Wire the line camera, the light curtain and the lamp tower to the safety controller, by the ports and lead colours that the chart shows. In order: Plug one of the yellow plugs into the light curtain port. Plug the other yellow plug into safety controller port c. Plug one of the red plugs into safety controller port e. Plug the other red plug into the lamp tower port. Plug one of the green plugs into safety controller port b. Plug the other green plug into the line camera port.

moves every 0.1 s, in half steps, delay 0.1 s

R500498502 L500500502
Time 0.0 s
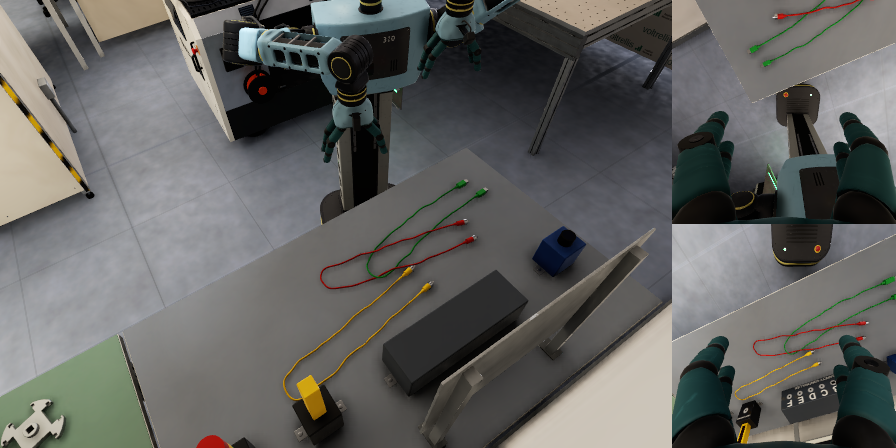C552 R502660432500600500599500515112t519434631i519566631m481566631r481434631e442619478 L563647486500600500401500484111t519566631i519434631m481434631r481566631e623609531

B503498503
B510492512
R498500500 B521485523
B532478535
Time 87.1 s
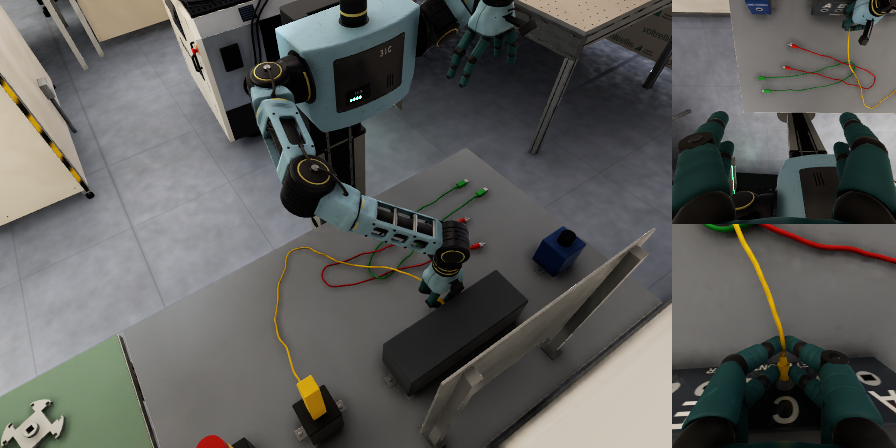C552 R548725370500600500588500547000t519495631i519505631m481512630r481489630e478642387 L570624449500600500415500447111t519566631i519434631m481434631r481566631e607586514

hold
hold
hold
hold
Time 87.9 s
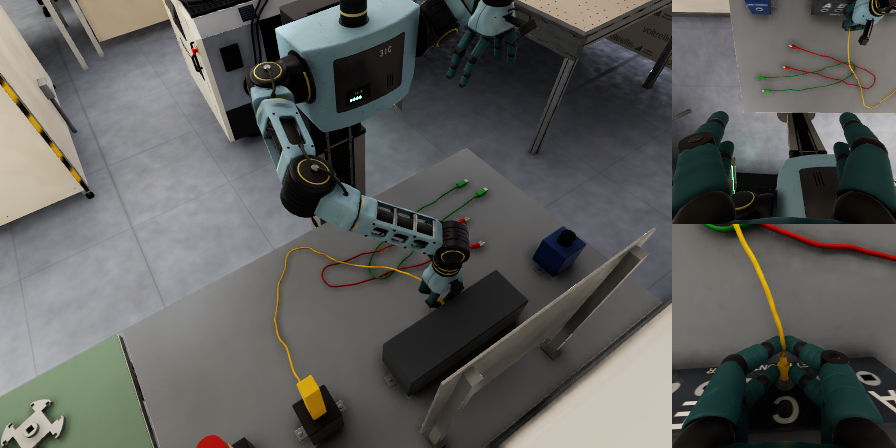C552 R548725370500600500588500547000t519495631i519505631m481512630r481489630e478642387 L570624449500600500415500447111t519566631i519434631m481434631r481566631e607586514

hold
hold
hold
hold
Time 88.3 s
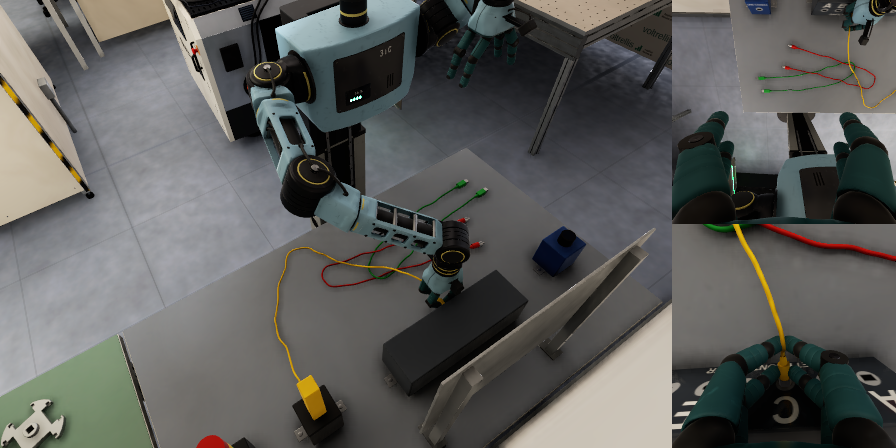C552 R548725370500600500588500547000t519495631i519505631m481512630r481489630e478642387 L570624449500600500415500447111t519566631i519434631m481434631r481566631e607586514

hold
hold
hold
hold
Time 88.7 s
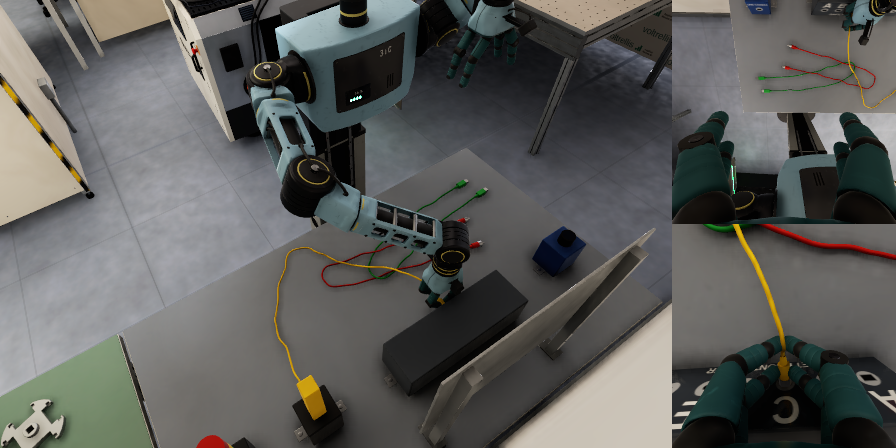C552 R548725370500600500588500547000t519495631i519505631m481512630r481489630e478642387 L570624449500600500415500447111t519566631i519434631m481434631r481566631e607586514

hold
hold
hold
hold
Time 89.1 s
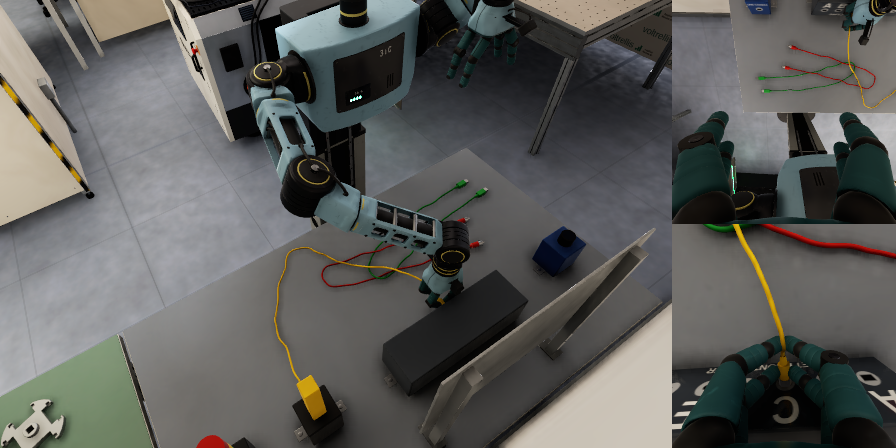C552 R548725370500600500588500547000t519495631i519505631m481512630r481489630e478642387 L570624449500600500415500447111t519566631i519434631m481434631r481566631e607586514

hold
hold
hold
hold
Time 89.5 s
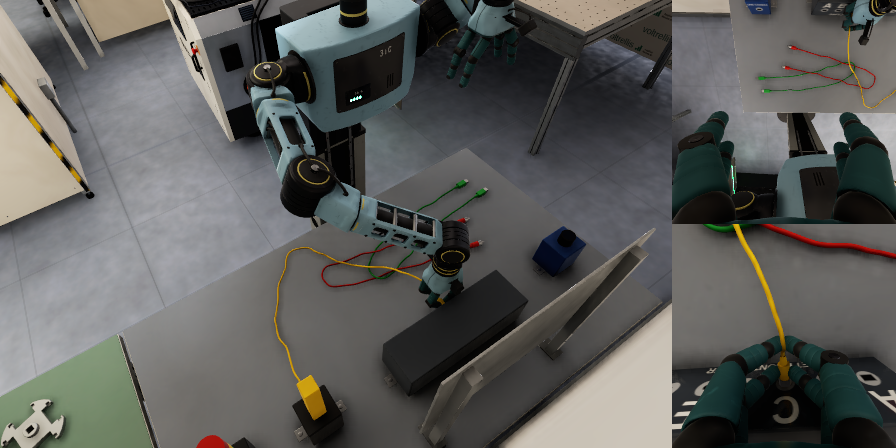C552 R548725370500600500588500547000t519495631i519505631m481512630r481489630e478642387 L570624449500600500415500447111t519566631i519434631m481434631r481566631e607586514

hold
hold
hold
hold
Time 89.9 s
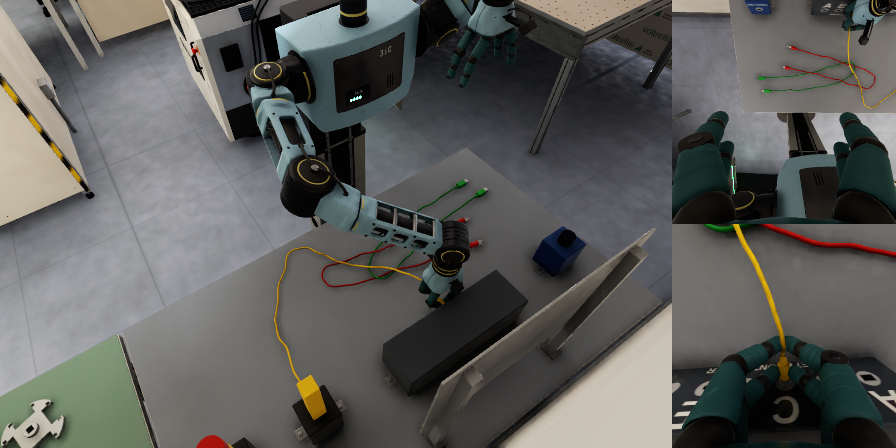C552 R548725370500600500588500547000t519495631i519505631m481512630r481489630e478642387 L570624449500600500415500447111t519566631i519434631m481434631r481566631e607586514

hold
hold
hold
hold
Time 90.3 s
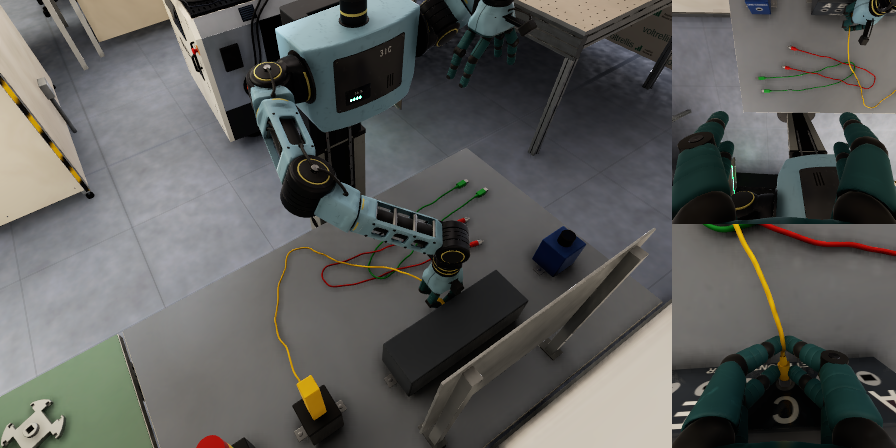C552 R548725370500600500588500547000t519495631i519505631m481512630r481489630e478642387 L570624449500600500415500447111t519566631i519434631m481434631r481566631e607586514

hold
hold
hold
hold
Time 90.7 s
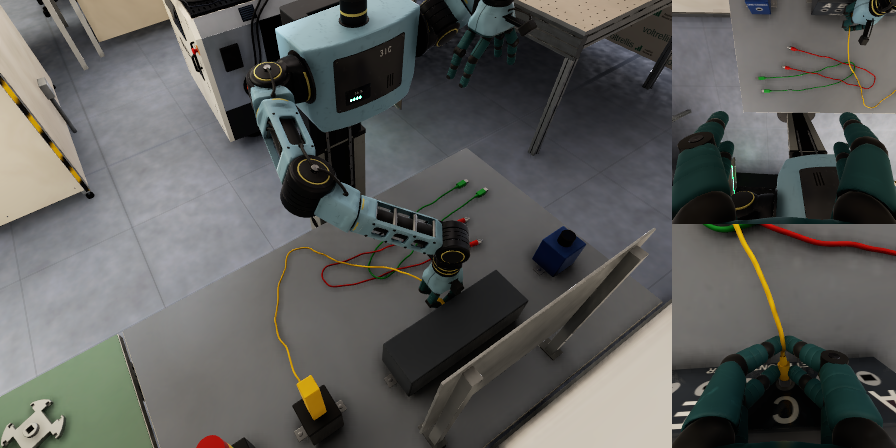C552 R548725370500600500588500547000t519495631i519505631m481512630r481489630e478642387 L570624449500600500415500447111t519566631i519434631m481434631r481566631e607586514

hold
hold
hold
hold
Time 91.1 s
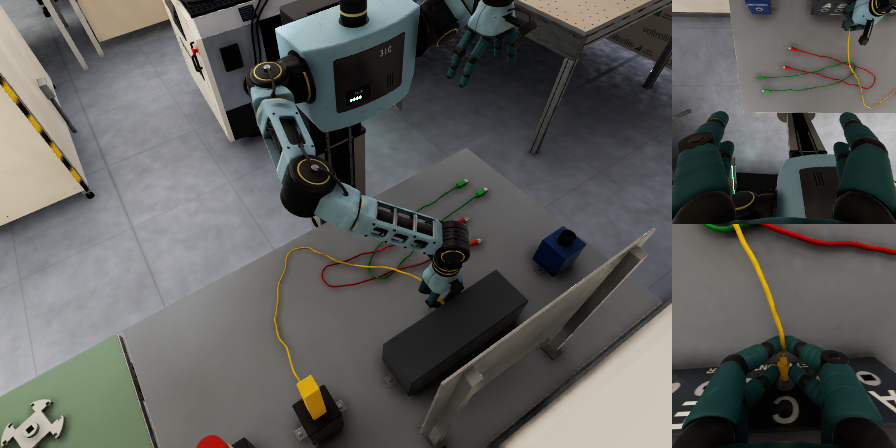C552 R548725370500600500588500547000t519495631i519505631m481512630r481489630e478642387 L570624449500600500415500447111t519566631i519434631m481434631r481566631e607586514

hold
hold
hold
hold
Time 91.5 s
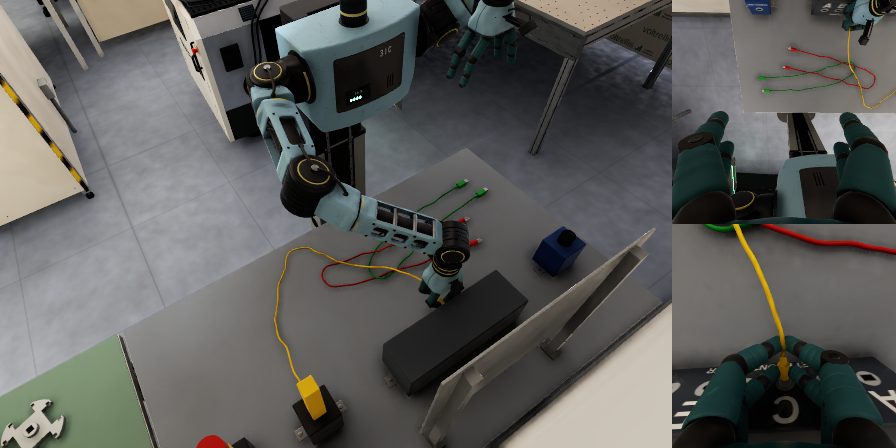C552 R548725370500600500588500547000t519495631i519505631m481512630r481489630e478642387 L570624449500600500415500447111t519566631i519434631m481434631r481566631e607586514

hold
hold
hold
hold
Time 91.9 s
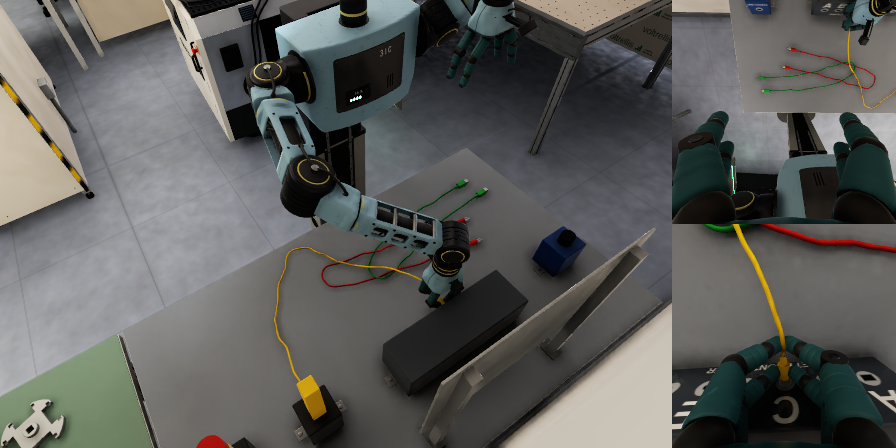C552 R548725370500600500588500547000t519495631i519505631m481512630r481489630e478642387 L570624449500600500415500447111t519566631i519434631m481434631r481566631e607586514

hold
hold
hold
hold
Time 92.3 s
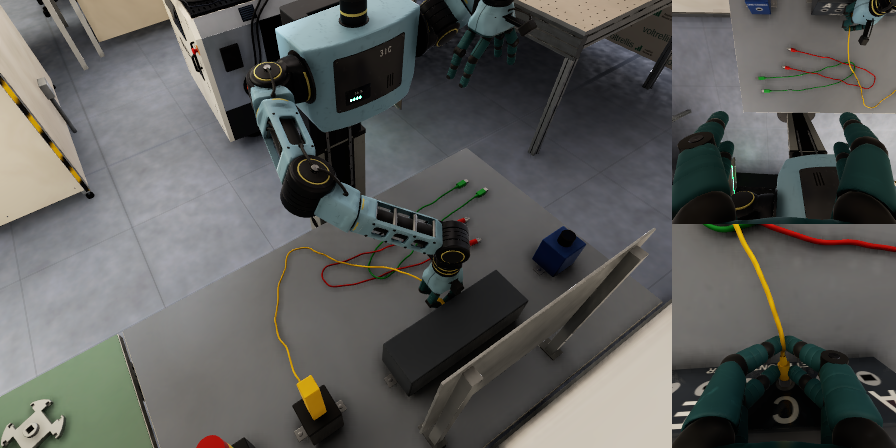C552 R548725370500600500588500547000t519495631i519505631m481512630r481489630e478642387 L570624449500600500415500447111t519566631i519434631m481434631r481566631e607586514

hold
hold
hold
hold
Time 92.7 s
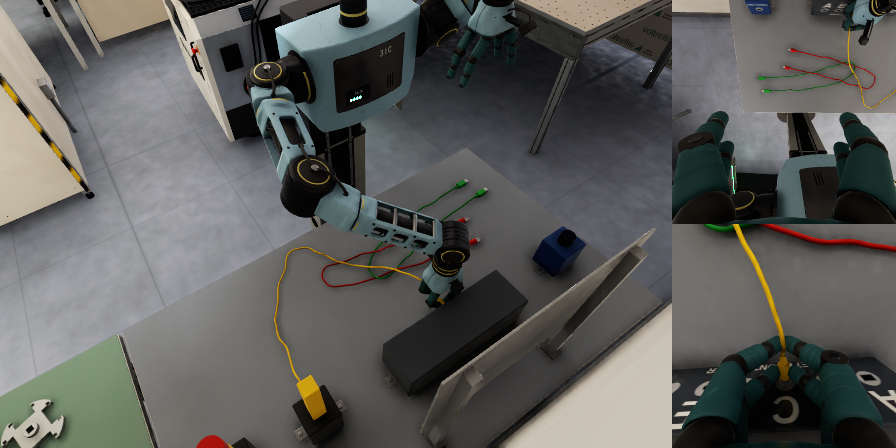C552 R548725370500600500588500547000t519495631i519505631m481512630r481489630e478642387 L570624449500600500415500447111t519566631i519434631m481434631r481566631e607586514

hold
hold
hold
hold
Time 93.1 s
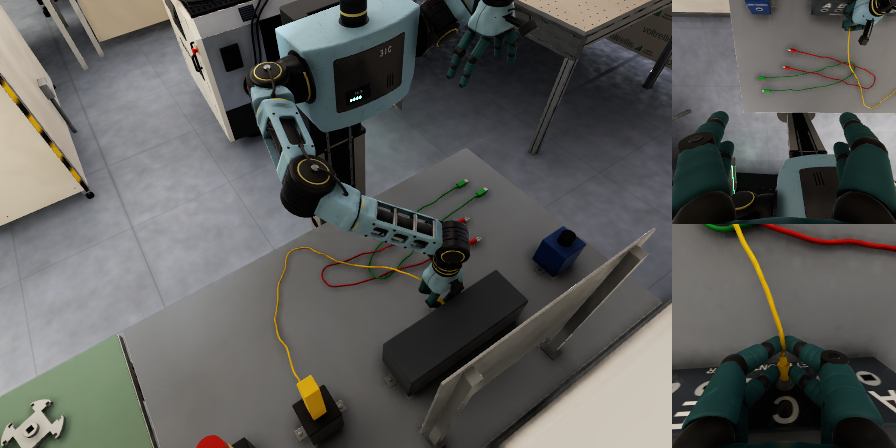C552 R548725370500600500588500547000t519495631i519505631m481512630r481489630e478642387 L570624449500600500415500447111t519566631i519434631m481434631r481566631e607586514

hold
hold
hold
hold
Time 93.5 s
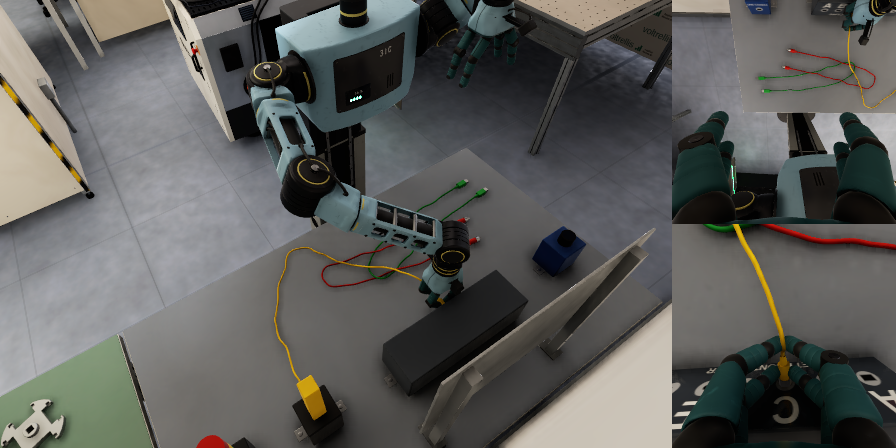C552 R548725370500600500588500547000t519495631i519505631m481512630r481489630e478642387 L570624449500600500415500447111t519566631i519434631m481434631r481566631e607586514

hold
hold
hold
hold
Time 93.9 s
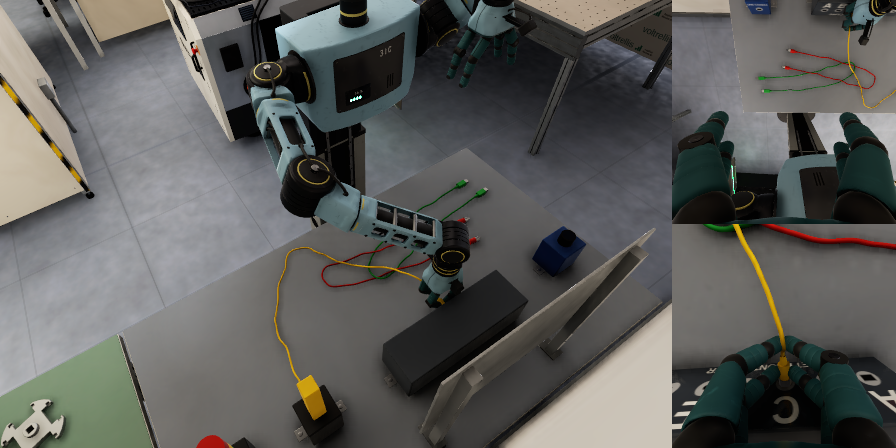C552 R548725370500600500588500547000t519495631i519505631m481512630r481489630e478642387 L570624449500600500415500447111t519566631i519434631m481434631r481566631e607586514

hold
hold
hold
hold
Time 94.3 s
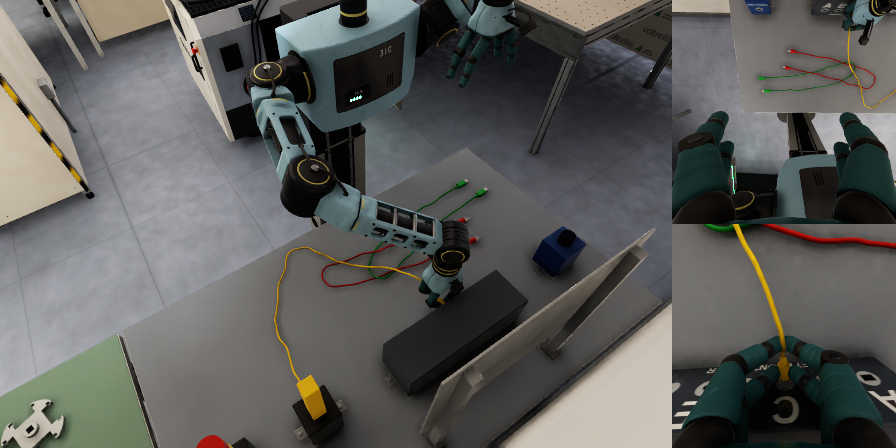C552 R548725370500600500588500547000t519495631i519505631m481512630r481489630e478642387 L570624449500600500415500447111t519566631i519434631m481434631r481566631e607586514

hold
hold
hold
hold
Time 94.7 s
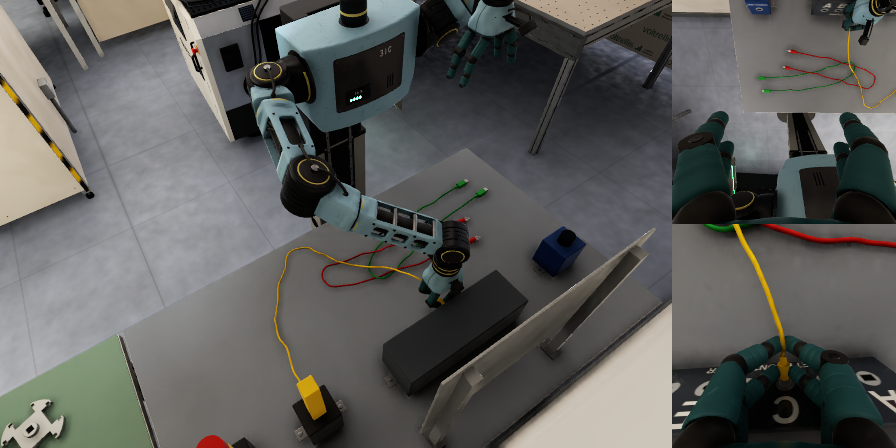C552 R548725370500600500588500547000t519495631i519505631m481512630r481489630e478642387 L570624449500600500415500447111t519566631i519434631m481434631r481566631e607586514

hold
hold
hold
hold
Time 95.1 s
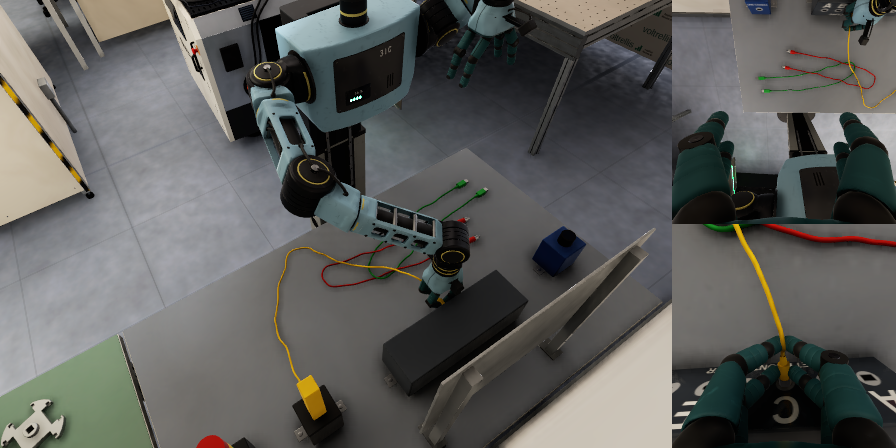C552 R548725370500600500588500547000t519495631i519505631m481512630r481489630e478642387 L570624449500600500415500447111t519566631i519434631m481434631r481566631e607586514

hold
hold
hold
hold
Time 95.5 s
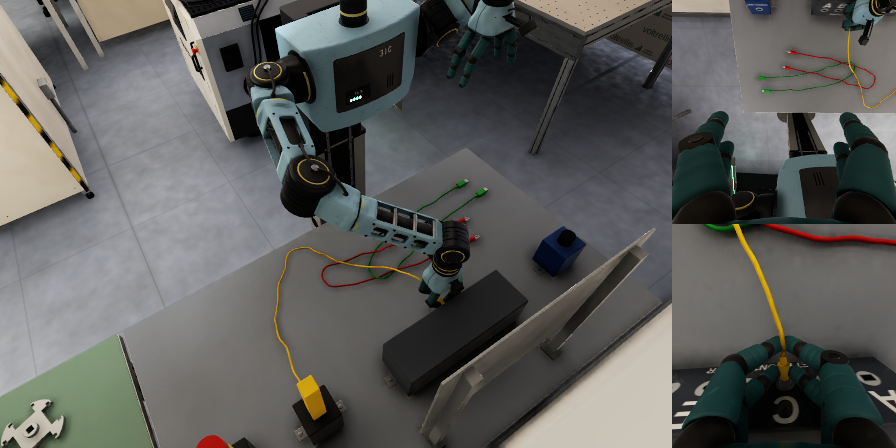C552 R548725370500600500588500547000t519495631i519505631m481512630r481489630e478642387 L570624449500600500415500447111t519566631i519434631m481434631r481566631e607586514

hold
hold
hold
hold
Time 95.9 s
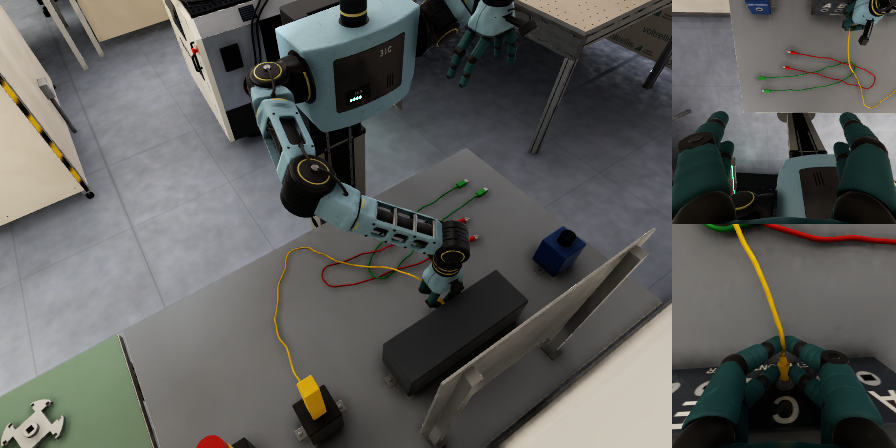C552 R548725370500600500588500547000t519495631i519505631m481512630r481489630e478642387 L570624449500600500415500447111t519566631i519434631m481434631r481566631e607586514

hold
hold
hold
hold
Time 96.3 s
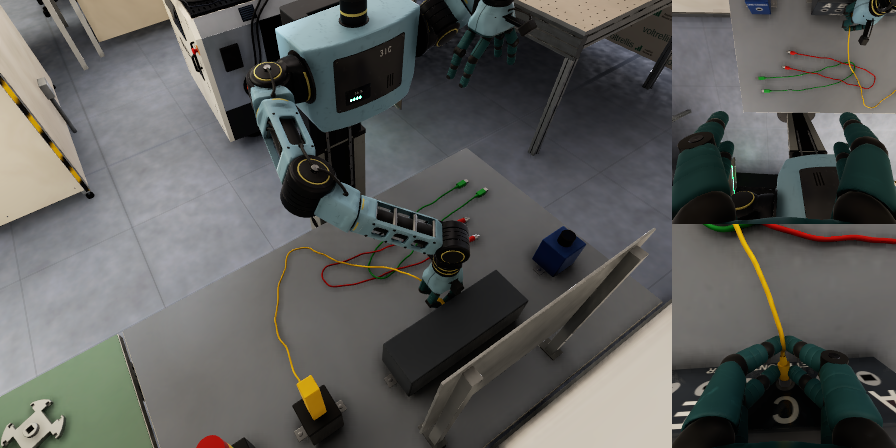C552 R548725370500600500588500547000t519495631i519505631m481512630r481489630e478642387 L570624449500600500415500447111t519566631i519434631m481434631r481566631e607586514

hold
hold
hold
hold
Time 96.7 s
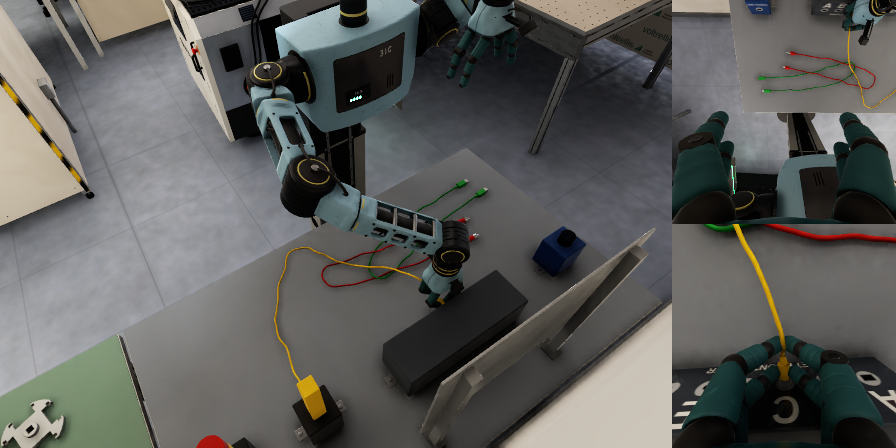C552 R548725370500600500588500547000t519495631i519505631m481512630r481489630e478642387 L570624449500600500415500447111t519566631i519434631m481434631r481566631e607586514

hold
hold
hold
hold
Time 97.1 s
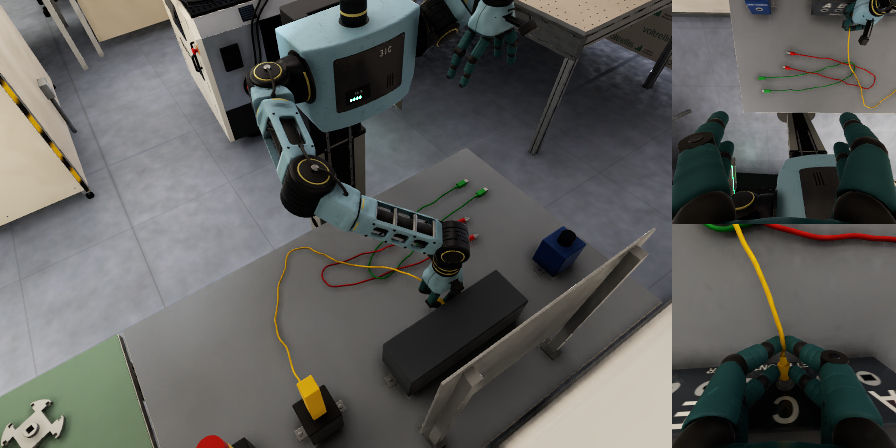C552 R548725370500600500588500547000t519495631i519505631m481512630r481489630e478642387 L570624449500600500415500447111t519566631i519434631m481434631r481566631e607586514

hold
hold
R498500502t500520488i500468479m500472484r500529483 L514516506
R498500500t500512492i500478486m500480489r500521488 L534536509
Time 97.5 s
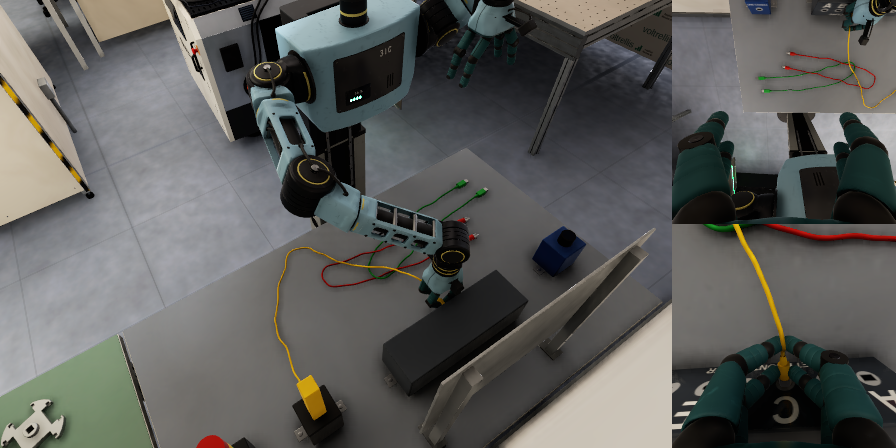C552 R548725370500600500588500547000t519495631i519505631m481512630r481489630e478642387 L570624449500600500415500447111t519566631i519434631m481434631r481566631e607586514

Rt500496498i500499496m500496497r500504497 L562564515
R500496502t500485500i500514499m500508500r500492500 L587586520
R498478512500496500500t500484501i500518500m500510501r500490501 L603602524
R499458526500488500500i500519501m500510501r500489501 L611610525
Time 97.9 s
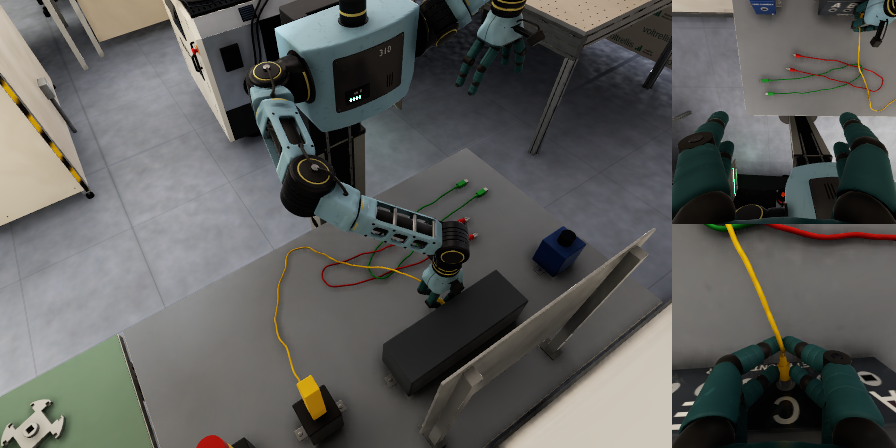C552 R548725370500600500588500547007t519487630i519510630m481515630r481486630e478642387 L580634451500600500415500447111t519566631i519434631m481434631r481566631e614595519

R509450550500468500500i500509501m500506501r500494501 L615614525e537588557
R524452571500448500500t500499500i500502500m500502500r500498500 L615616525
R538466585500428500500 L613614525
R546480589500416502500i500499500m500499500 L609610525
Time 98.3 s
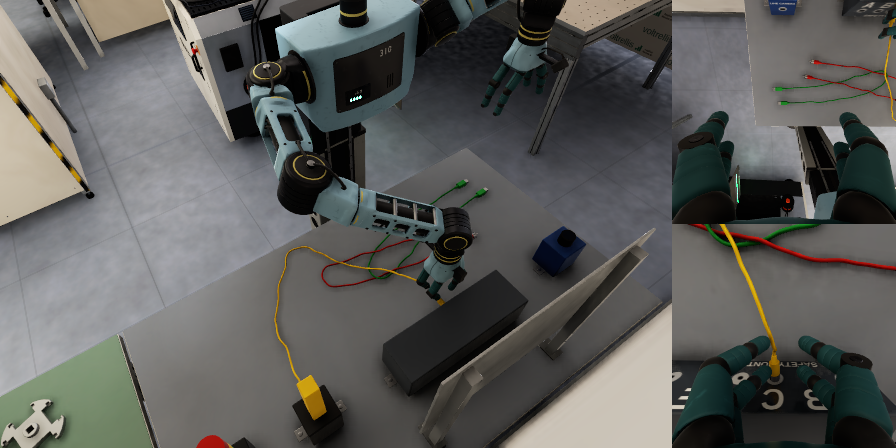C552 R550718377500600500579500562028t519478631i519522631m481522631r481478631e478638386 L597651454499600500415499447111t519566631i519434631m481434631r481566631e620609528

R550492587500408502500 L595596522
R548498585500404500500 L574578518
R548500583502402500500 L546550513
R546500583502402500500
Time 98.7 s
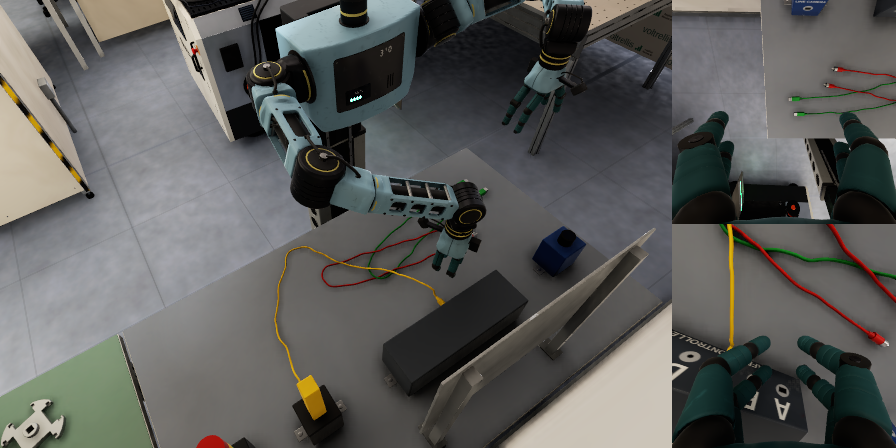C552 R558716390500600499541501591027t519478631i519522631m481521631r481478631e486638389 L612666458499600500415499447111t519566631i519434631m481434631r481566631e621619533

R548500585502402500500
R548500589500404500500 L500500500
R552506591500410498500
R552512593500420498500
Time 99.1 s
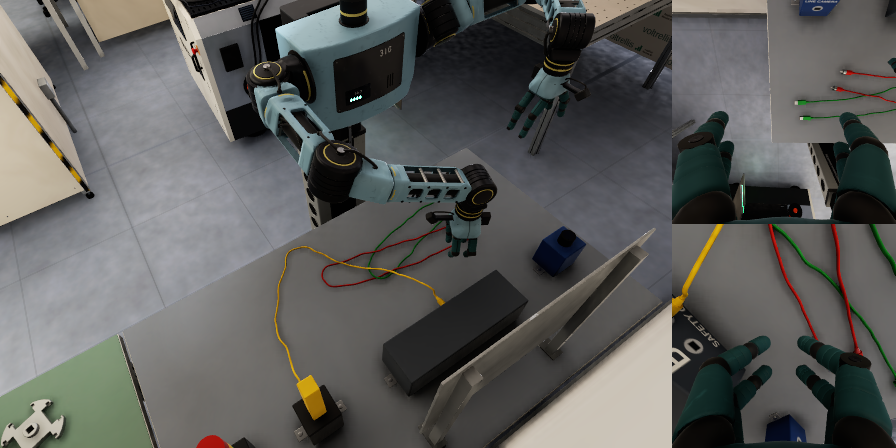C552 R566717403500600500490500599027t519479631i519522631m481521631r481478631e495639394 L614668458500600500415500447111t519566631i519434631m481434631r481566631e621619534

R544528579500442498500
R533540559500464500500
R519536536500482500500
hold
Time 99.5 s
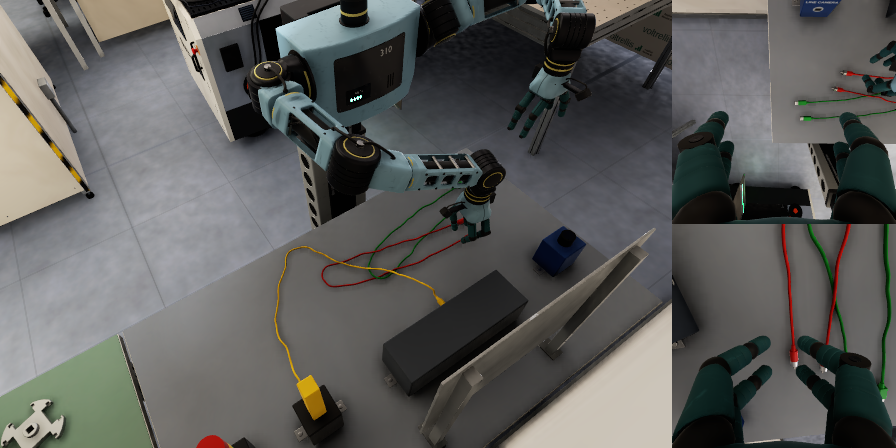C552 R573721415499600500460500592027t519479631i519522631m481521631r481478631e502643401 L614668458500600500415500447111t519566631i519434631m481434631r481566631e621619534

R500508508
hold
hold
hold
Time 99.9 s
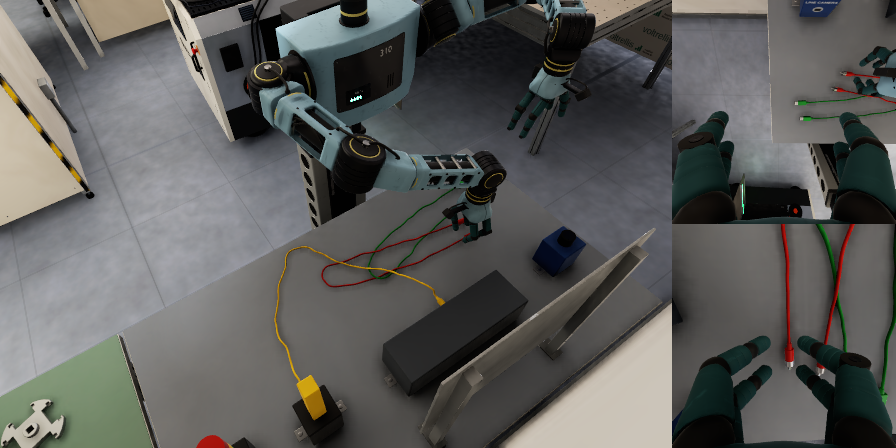C552 R574723416500600500458500591027t519479631i519522631m481521631r481478631e503644402 L614668458500600500415500447111t519566631i519434631m481434631r481566631e621619534

hold
hold
L496498502
L494498502
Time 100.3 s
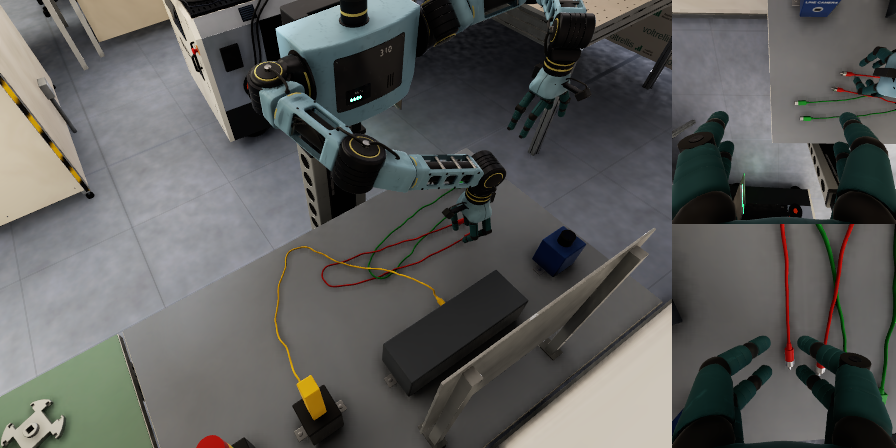C552 R574723416500600500458500591027t519479631i519522631m481521631r481478631e503644402 L614668458500600500415500447111t519566631i519434631m481434631r481566631e621619534

hold
hold
hold
hold
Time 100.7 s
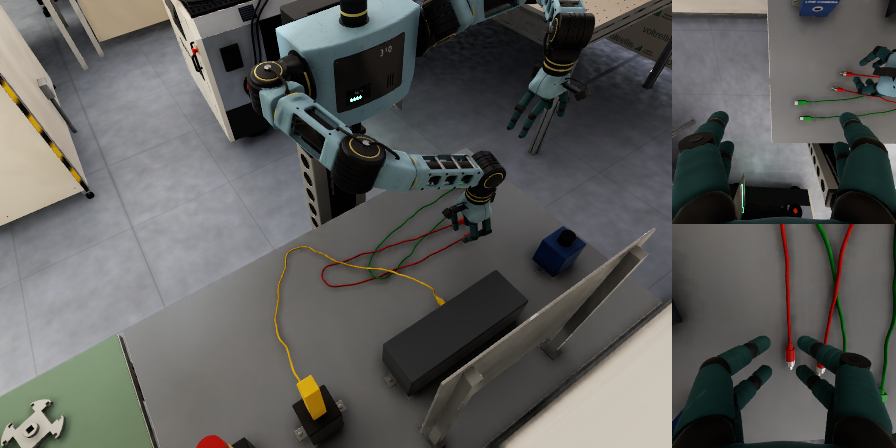C552 R574723416500600500458500591027t519479631i519522631m481521631r481478631e503644401 L614668458500600500415500447111t519566631i519434631m481434631r481566631e621619534

hold
hold
hold
hold
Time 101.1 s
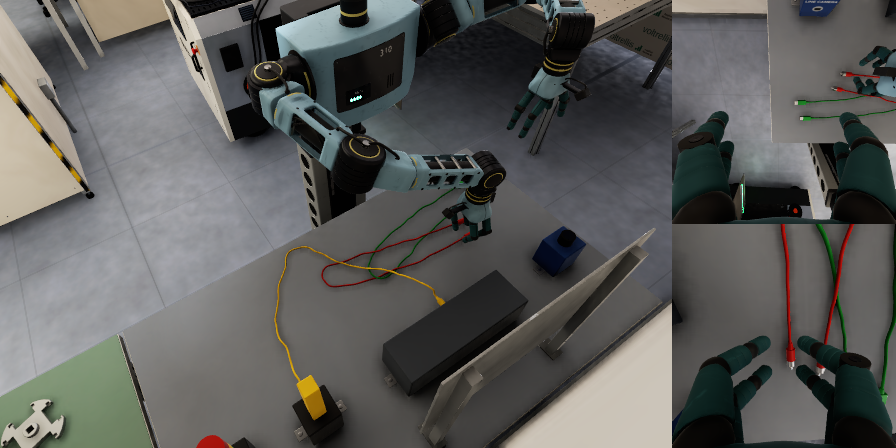C552 R574723416500600500458500591027t519479631i519522631m481521631r481478631e503644401 L614668458500600500415500447111t519566631i519434631m481434631r481566631e621619534

hold
R496526510500496498500
R496550516500494498500
R496568518
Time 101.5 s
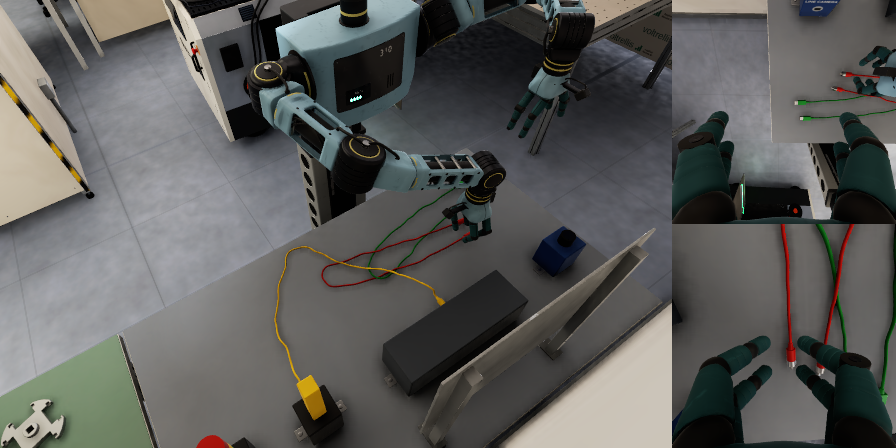C552 R574724416500600500458500591027t519479631i519522631m481521631r481478631e503644402 L614668458500600500415500447111t519566631i519434631m481434631r481566631e621619534

R496564512500496500500
R496546506
hold
hold
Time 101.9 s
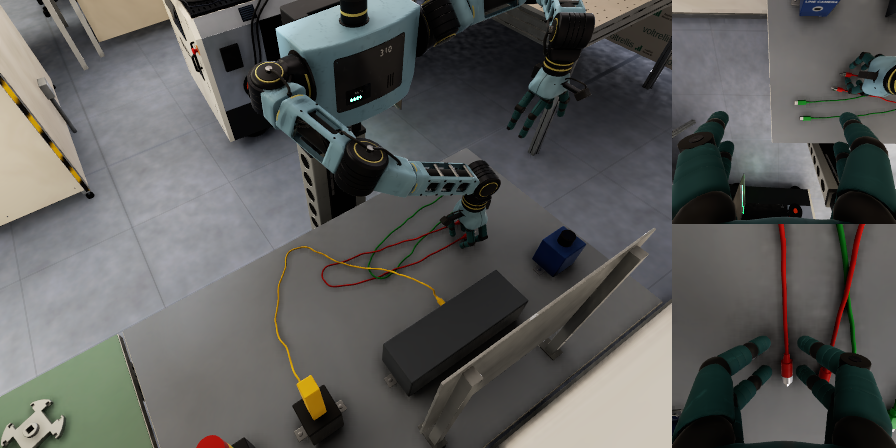C552 R574733418500600500456500590027t519479631i519522631m481521631r481478631e504649405 L614668458500600500415500447111t519566631i519434631m481434631r481566631e621619534

hold
hold
L498498500
hold
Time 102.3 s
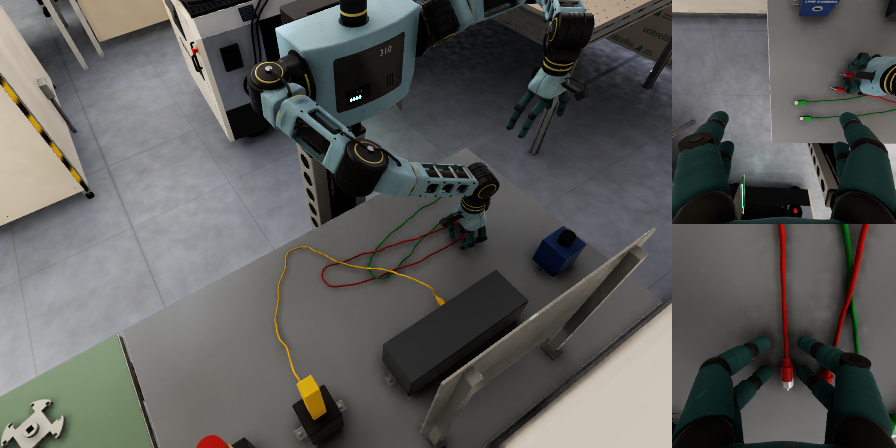C552 R574734419500600500455500590027t519479631i519522631m481521631r481478631e504650405 L614668458500600500415500447111t519566631i519434631m481434631r481566631e621619534

hold
Rr500501501
Rt499500501m500501501
hold
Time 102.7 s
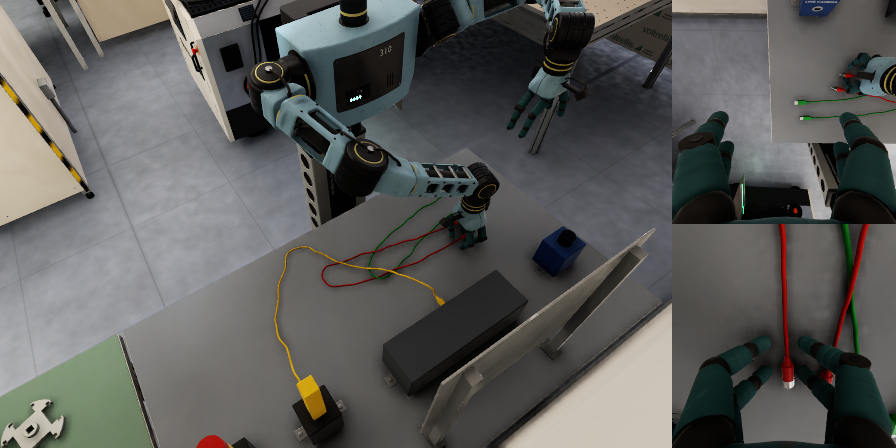C552 R574734419500600500455500590027t519479631i519522631m481521631r481478631e504650405 L614668458500600500415500447111t519566631i519434631m481434631r481566631e621619534

hold
Rt500502500m500499500r500502500
R498504500t500506500i500496501m500495500r500506500
R498506500
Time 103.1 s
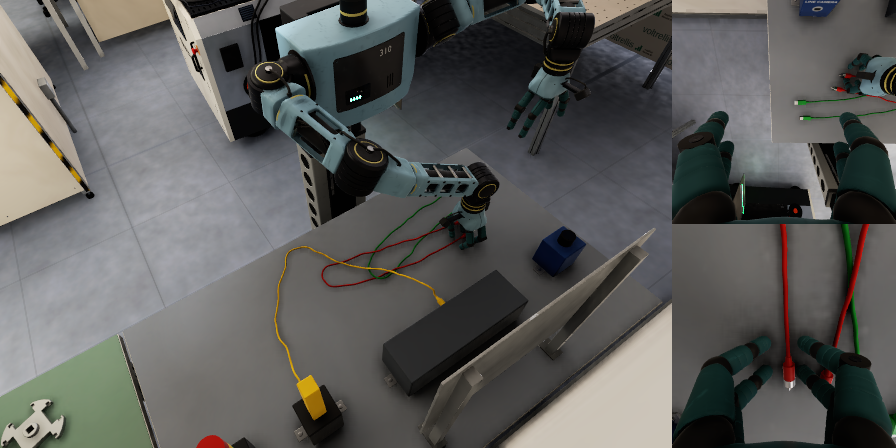C552 R574734418500600500456500590027t518479632i519522631m481521631r481479631e504650405 L614668458500600500415500447111t519566631i519434631m481434631r481566631e621619534

Rt500506500i500495500m500495500r500506500
Rt500506500i500494500m500495500r500506500
Rt500506500i500494500m500495500r500506500
Rt500506500i500495500m500495500r500506500
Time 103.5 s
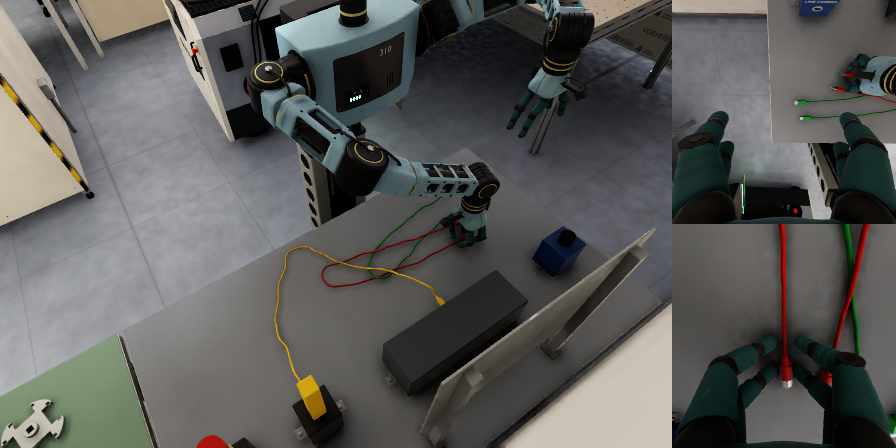C552 R574734418500600500455500590016t518486631i519517631m481517631r481484631e504650405 L614668458500600500415500447111t519566631i519434631m481434631r481566631e621619534

Rt500506500i500494500m500495500r500506500
Rt500506500i500494500m500499500r500501500
Rt500506500i500494500
Rt500506499i500494499
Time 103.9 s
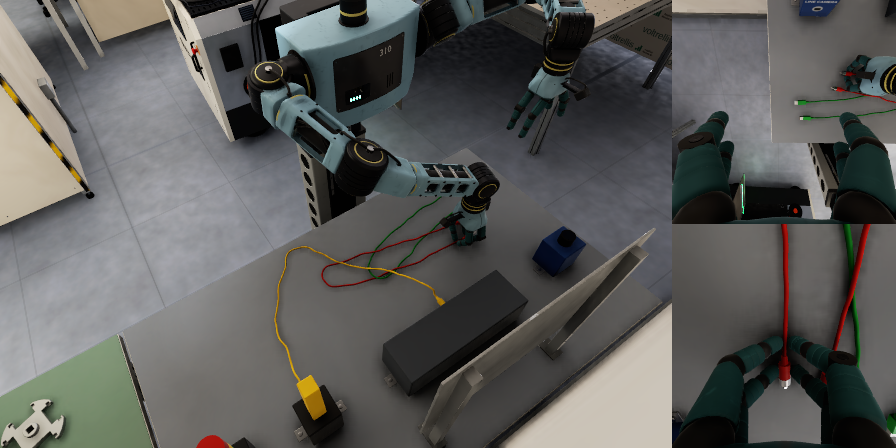C552 R574734418501600500455501590002t518493632i519511632m481514632r481487632e504650405 L614668458500600500415500447111t519566631i519434631m481434631r481566631e621619534

Rt500507499i500493499
Rr500501499
Rt500507497i500491496m500492497r500508497
Rt500515492i500479489m500479491r500521491
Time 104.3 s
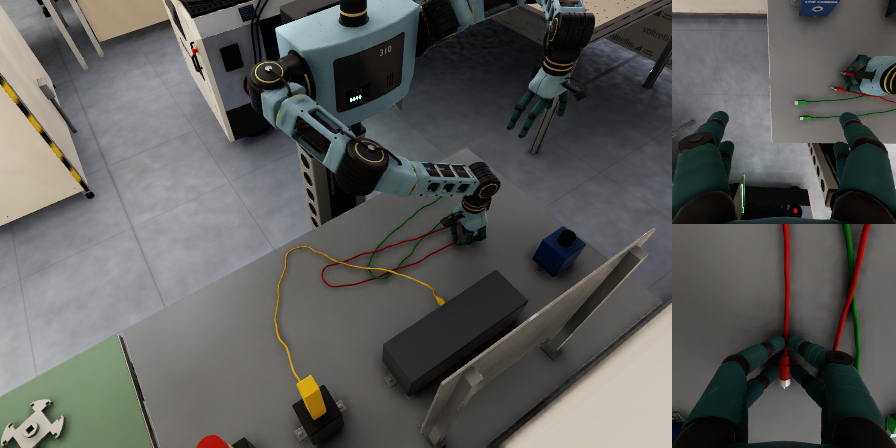C552 R574734418500600499455501589001t518494633i519510633m481515632r481487632e505650405 L614668458500600500415500447111t519566631i519434631m481434631r481566631e621619534

Rt500522486i500469480m500469483r500530483
Rt500524486i500466479m500467481r500532481
Ri500467479m500468481
hold
